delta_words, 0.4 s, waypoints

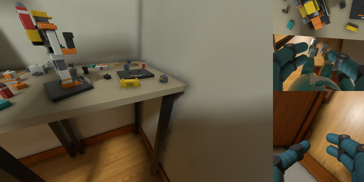R 252 643 -300, 4 78 -62, -77 42 49, 25, tips 0 -22 145, 12 21 147, -12 21 147. L -170 -162 207, -2 100 2, 92 1 38, 32, tips 0 24 145, 12 -25 146, -12 -25 146. Base. Head -3 29. Camera 918, 0 49 87, 100 0 0

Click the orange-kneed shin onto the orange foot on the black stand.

R right 0 open 1t500501500i500500500m500500500 L left 55 down 32 away 53 tipaway 4 ccw 43 tipleft 1 open 1t500501501i500500500m500500500 B500500500
